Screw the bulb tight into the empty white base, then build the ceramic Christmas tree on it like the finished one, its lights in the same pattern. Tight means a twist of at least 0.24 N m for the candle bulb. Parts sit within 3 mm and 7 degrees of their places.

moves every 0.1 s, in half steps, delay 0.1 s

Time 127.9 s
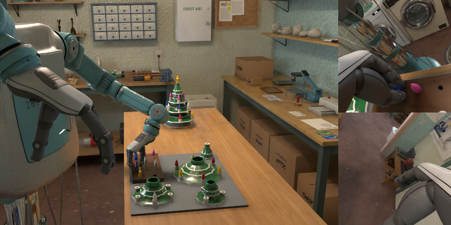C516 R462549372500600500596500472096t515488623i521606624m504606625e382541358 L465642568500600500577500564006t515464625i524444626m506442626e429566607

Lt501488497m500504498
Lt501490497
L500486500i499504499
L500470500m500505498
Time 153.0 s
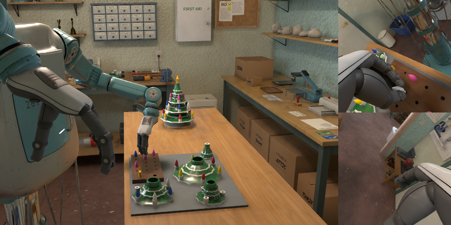C516 R462549372500600500596500472096t515488623i521606624m504606625e382541358 L472630581500600500521500598005t516463624i524444625m507443626e415561613

L492484373500508500500t500490497i499505499m499507497
L492498369498508499500t500488496i499506498m499508496
L491510371498508499500
L492522380497510501500
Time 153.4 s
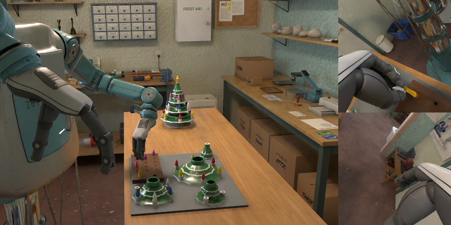C516 R462549372500600500596500472096t515488623i521606624m504606625e382541358 L470627555500600501528499596004t516463624i524445625m506444626e420565610

L495532394497510501500
L496540427498508499500
L497542460
L498526484500502500500
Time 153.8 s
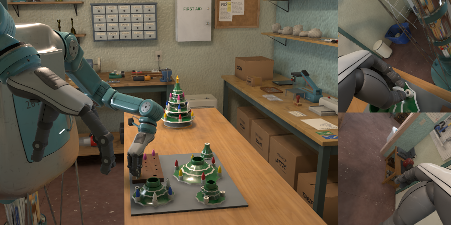C516 R462549372500600500596500472096t515488623i521606624m504606625e382541358 L469633533500600500534500594004t516463624i524445625m506444626e426577599

L499510497t500491497i499502499m500506497
hold
Li499503499
Lt500492498
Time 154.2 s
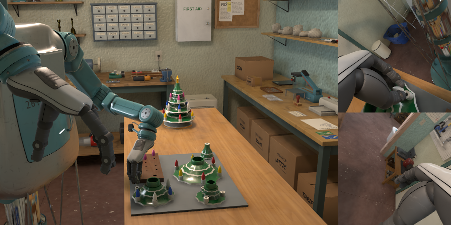C516 R462549372500600500596500472096t515488623i521606624m504606625e382541358 L468637531499600501535500594004t516463624i524444625m507444626e427579597

hold
hold
L502498501
hold
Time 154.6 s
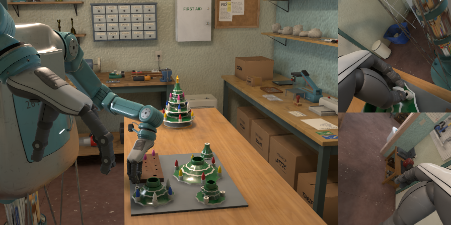C516 R462549372500600500596500472096t515488623i521606624m504606625e382541358 L468637531500600500535500594005t516464624i524445625m507444626e427579597

hold
hold
L500502500499500497500
L500508500500500496500
L500510500502500496500
